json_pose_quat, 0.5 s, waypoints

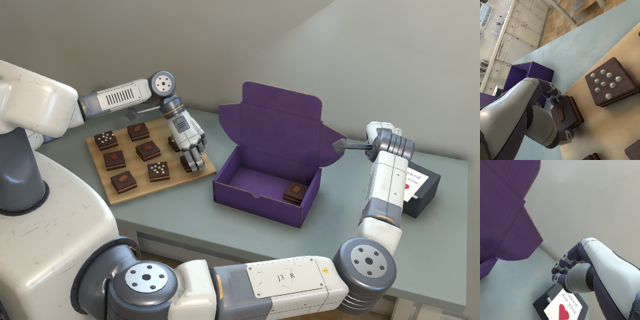R 785 -216 985, 30 17 -94, 80 49 34, 0, tips 15 42 124, 21 53 126, 4 52 125, -13 51 121, -28 53 109. L 605 216 853, 24 -10 -97, 41 91 1, 51, tips 15 -14 124, 24 -79 125, 6 -80 125, -10 -41 64, -21 -40 58. Camera -180 -611 1835, 58 48 -66, 64 -77 -1
{"right": {"position": [0.785, -0.216, 0.985], "rotation": [0.089, 0.483, 0.858, 0.150], "gripper": 0.000, "thumb": [0.015, 0.042, 0.124], "index": [0.021, 0.053, 0.126], "middle": [0.004, 0.052, 0.125], "ring": [-0.013, 0.051, 0.121], "little": [-0.028, 0.053, 0.109]}, "left": {"position": [0.605, 0.216, 0.853], "rotation": [0.128, 0.210, 0.969, -0.024], "gripper": 0.051, "thumb": [0.015, -0.014, 0.124], "index": [0.024, -0.079, 0.125], "middle": [0.006, -0.080, 0.125], "ring": [-0.010, -0.041, 0.064], "little": [-0.021, -0.040, 0.058]}}

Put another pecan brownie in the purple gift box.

{"right": {"rotation": [0.090, 0.481, 0.859, 0.149], "thumb": [0.015, 0.046, 0.123], "index": [0.021, 0.050, 0.124], "middle": [0.004, 0.051, 0.126]}, "left": {"position": [0.621, 0.152, 0.934], "rotation": [0.130, 0.059, 0.990, -0.003], "gripper": 0.046, "thumb": [0.015, -0.016, 0.124], "index": [0.024, -0.078, 0.126], "middle": [0.005, -0.078, 0.125], "little": [-0.021, -0.040, 0.057]}}
